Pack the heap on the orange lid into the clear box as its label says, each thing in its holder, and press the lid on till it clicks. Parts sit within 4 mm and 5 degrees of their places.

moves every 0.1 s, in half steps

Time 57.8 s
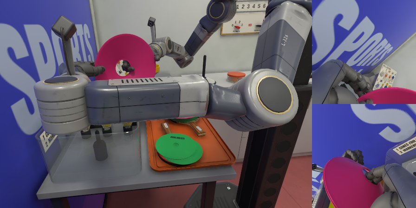C524 R487526385522506403404521479073t515503625i523598626m506583625r490540563l479539557e535545506 L460525364538511592592504462001t515463624i524448625m507447625r490457556l478458551e540532319

Rr500500497l501501498
Ri500497501m499492499r500500497l500500498
Rt500509500i500496500m499492499r500500497l500500498
Rl500500498
Ri500498500r500501498l500501498 Lt501492497i499504498m499504498
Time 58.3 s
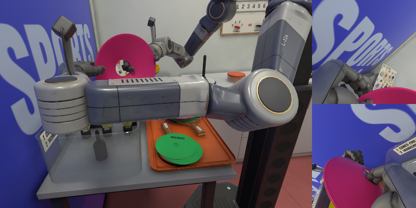C524 R487526385522506403404521479069t515504625i523595627m506581625r491540559l479540553e535545506 L460525364538511592592504462001t515463624i524448625m507447625r490457556l478458551e540532319

Lt500497499i500501499m500501499
Lt500501500i500499500m500499500
Rm500492499r499501499l500501499 Lt500502500i500498500m500498500
Lt500503500i500497500m500497500
Rt500510500i500497500m500492499r499501499 Lt500504500i500496500m500496500
Lt500512500i500486500m500487500r500502504l501502502
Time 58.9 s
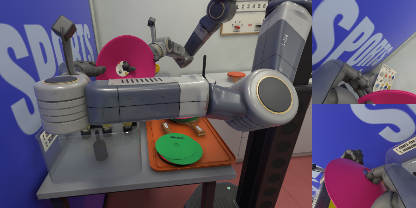C524 R487526385522506403404521480067t515505624i523595626m506579625r490541557l478541551e535545506 L460525364538511592592504462009t515467624i524444625m507443625r490457556l478458551e540532319

R504498501 Lm500488500r500501504l501503503
Ri501497500r500502499 Lt500506500r500502507l500502505
Lt500501500i499496500
L501498498r500501505
L488494478496500505500r500500502l501500502
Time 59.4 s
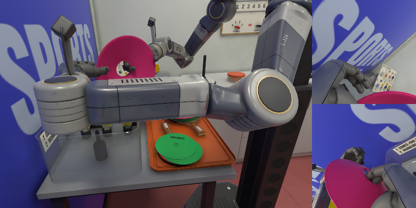C524 R487526385522506403404521480065t515506624i523593626m506578625r490543556l478541551e535545506 L459525364538511592592504462030t515476624i524431625m507431625r490460564l478461556e540532319

L476490454493498510500r500500502
L492490441481498524500l501500502
R499502504503500503500 L519496441469498535500l500500502e514472466
R489510516519496514500 L542500456463500541500e540492462
R476520526535490524500 L555504474461502543500e553508467
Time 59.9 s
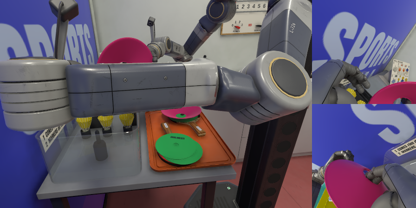C524 R486528386523513404404518480064t515507624i523593626m506578625r490543556l478541551e533542508 L460525349530539587590518461030t515476624i523430625m507431625r490460566l478461559e541525313

R470522531542488529500 L556506485461506543500
R473518528543490531500 L553506490461510543500
R477518523544490529500 L552506492463512543500
R478516519544490529500 L553506490465514542500
R480516519544488529500e458428501 L555508489465516542500e545512488
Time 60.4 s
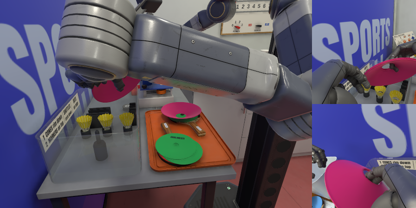C524 R478535394522557421404501473064t515507624i523593626m506578625r490543556l478541551e519521515 L474529345512576563574535443030t515476624i523430625m507431625r490460566l478461560e556529308

R480518517544488529500e460428495 L555510489465516542500e548514491
R479520517544488529500e464436488 L560514488467518543500e551522498
R476524518542488529500e468442482 L565518485466518544500e557528506
R472530519542486529500 L573528479467518543500
R466538517542486527500 L574534475472516540500
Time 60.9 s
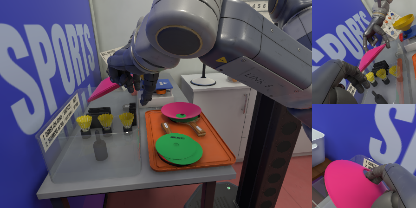C524 R470544400510588453410488459064t515507624i523593626m506578625r490543556l478541551e509504511 L490535339484592535547538420030t515476624i523430625m507431625r490460566l478461560e573537309

R458550501538484526500 L548522485483510524500
R452560478531482521500 L516506496
R464560452520484516500e465502426
R481556436512488510500e471514425 L499500502501502498500
R494558448e485532442
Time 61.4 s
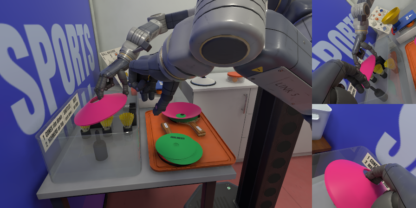C524 R459560392498598478420486442064t515507624i523593626m507577625r490543556l478541551e501501495 L495538337475593529539536415030t515476624i523430625m507431625r490460566l478461560e578541312

R501564469e498542464
R503566488498500501500e504544478
R504560499e508540488
R503536503
hold
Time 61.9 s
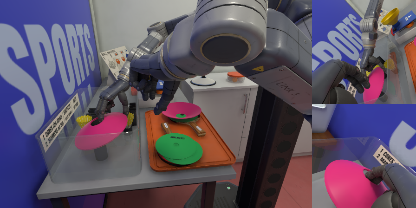C524 R459575388498598478420485442064t515507624i523593626m507577625r490543556l478541551e501511489 L496538337476593529539536415030t515476624i523430625m507431625r490460566l478461560e578541312

hold
L502498501
hold
hold
L503498505
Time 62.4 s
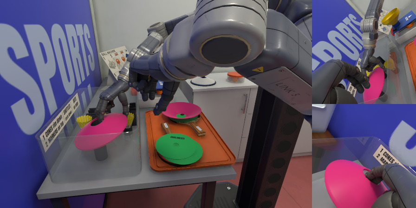C524 R459575388498598478420485442064t515507624i523593626m507577625r490543556l478541551e501511489 L496538336476593529539537415030t515476624i523430625m507431625r490460566l478461560e578540312

R501496502 L502500507
hold
hold
hold
R504518501
R502536499
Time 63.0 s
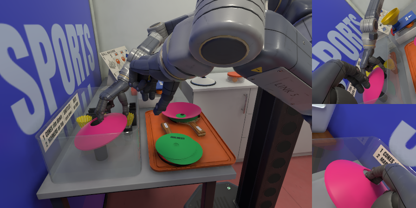C524 R459577388498598478420485442064t515507624i523593626m507577625r490543556l478541551e502512489 L496538337476593529539537415030t515476624i523430625m507431625r490460566l478461560e578541312

R501540498499502502500
R500536500
R500534500e503516488
R502532501
R501518502
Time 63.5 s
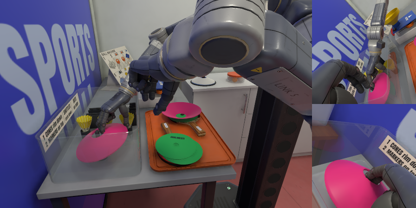C524 R459587387497598478420485443064t515507624i523593626m507577625r490543556l478541551e503519486 L496538337476593529539536415030t515476624i523430625m507431625r490460566l478461560e578541312

R501504502
R501498502
hold
Rt500506500i500499500m500497500 L504502507t500502500i500498500m499497500
Rt500502500i500499500m500499500 L512528539505508495500
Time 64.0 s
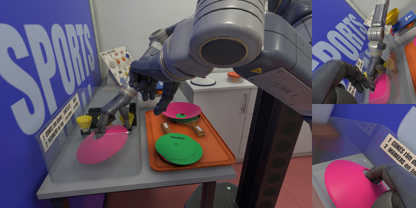C524 R459588387497598478420485443064t515507624i523593626m507578625r490543556l478541551e504519486 L496539338476593529538537415033t515477624i523429625m506430625r490460566l478461560e578541312

Rt500499500i500501500m500501500 L518556574511516491500m500498500e505534535
Rt500498500i500502500m500502500 L520566589516520488500e502536542
Rt500497500i500504500m500503500 L522566590520524487500e498534543
R503498503t500496500i500504501m500504500 L522566590523528486500
R505500504t500492500i500507500m500517500r500498503l500500503 L523566588523530486500
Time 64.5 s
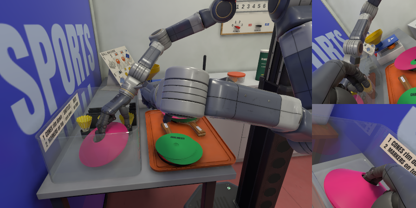C524 R459588387497598478420485443074t515501624i523598626m507583625r490543556l478542551e504519486 L502558363497587549524548416034t515478624i523428625m507429625r490460566l478461560e578551324

Rt500494500i501509498m499519500r500499503l500499503 L526562591524530490500
R503494503i501509497m500511500r500498506l501497504 L527560593524530496500
R503462503i500509497r500499504l501498505 L529556596520530502500e490518537
R501430502500500500500l500500503 L531550596517528507500e493516533
R503418505i499505498r500500502l500500503 L534542599514524510500e496516536
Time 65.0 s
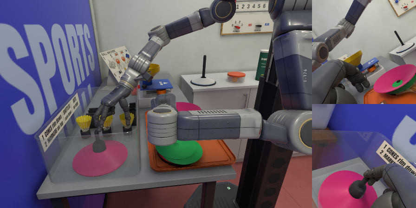C524 R459578388497598478420485442092t515496624i524608623m507598625r490541562l478539557e502515488 L510573390513576564501564423034t515478624i523428625m507429625r490460566l478461560e576557335

R505416512502498501500i499501500m500499500r500500502 L535534602511522513500
R510418532510490501500i500495502r500500502 L533534595506518514500
R516426554521480500500i500493502r500500502e491404537 L530536584503514511500
R521444579531470501500i500492502 L524542569502508507500
R524462596535462502500i500494500 L518542555
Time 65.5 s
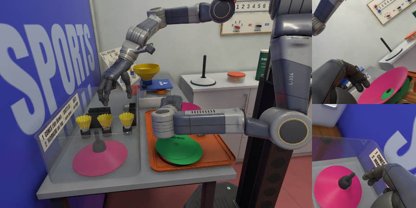C524 R463560403498600496431495427087t515497624i523600626m507597625r490541565l478539559e500494497 L518584413515574566485567428034t515478624i523428625m507429625r490460566l478461560e576561345

R528472606529458502500i500496500 L510526530
R529474610518458501500 L504508509
R528472614506464502500e562490597 Le497498497
R528472614493468504500e582512607 L502498499
R528472614483472508500e607542612
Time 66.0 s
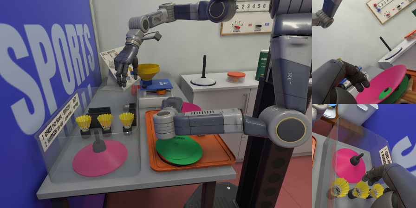C524 R469552434494600501460498408086t515496624i523597625m507597625r490541565l478539559e515487522 L518586416515574566485567428034t515478624i523428625m507429625r490460566l478461560e577561347

R529472617476478510500e625564600
R529472617474484511500e637580581
R530470615472486511500e633584553
R530468613474488511500e622570531
R531466611478492510500e606552516
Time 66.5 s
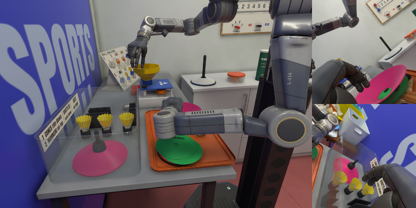C524 R477543465484596475475472407086t515496624i523597625m507597625r490541565l478539559e551506541 L518586416515574566485567428034t515478624i523428625m507429625r490460566l478461560e577561347

R531464609483494508500e585532508
R530466600488496505500e565516504
R518478561493498502500
R507494521
hold
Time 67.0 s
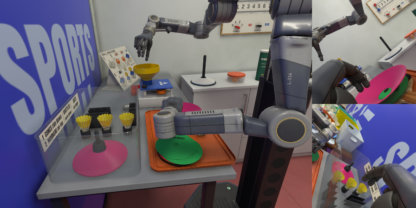C524 R482538482481593467479464409086t515496624i523597625m507597625r490541565l478539559e566511542 L518586416514574566485567428034t515478624i523428625m507429625r490460566l478461560e577562347

hold
R501498498500500500500
R502498499
hold
L503500497
hold
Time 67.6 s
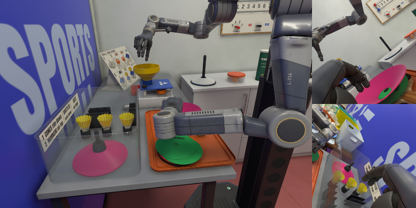C524 R482538481481593467479464409086t515496624i523597625m507597625r490541565l478539559e566511542 L518586416514574566485567428034t515478624i523428625m507429625r490460566l478461560e577562347

hold
hold
Rt500495500i500505500m500505500 L506512508
L508524517501500498500
L509526521
L507524521
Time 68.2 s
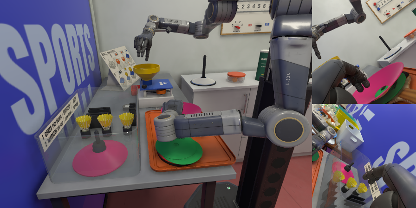C524 R482538481481593467479464409096t515491624i524602625m507601625r490541565l478539559e566511542 L519591419515574566485568428034t515478624i523428625m507429625r490460566l478461560e577562349

L507522519
L506520516498500499500
L504512507
L502502501
hold
hold
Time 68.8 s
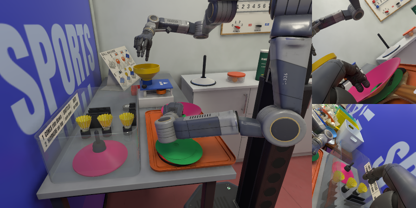C524 R481538481481593467479464409096t515491624i524602625m507602625r490541565l478539559e566511542 L520595423516574565486567427034t515478624i523428625m507429625r490460566l478461560e576562349

hold
hold
R504500495
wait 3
Lt500496500i500504500m500505500
hold
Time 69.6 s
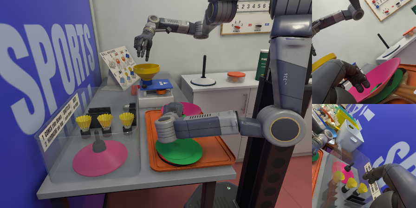C524 R482538481481593467479464409096t515491624i524602625m507602625r490541565l478539559e566512542 L520595423516574565486567427030t515476624i523431625m507431625r490460566l478461560e576562349

Lt500496500i500504500m500505500
Lt500497500i500504500m500505500
Lt500497500i500504500m500505500
Lt500497500i500504500m500505500
Lt500497500i500505500m500505500
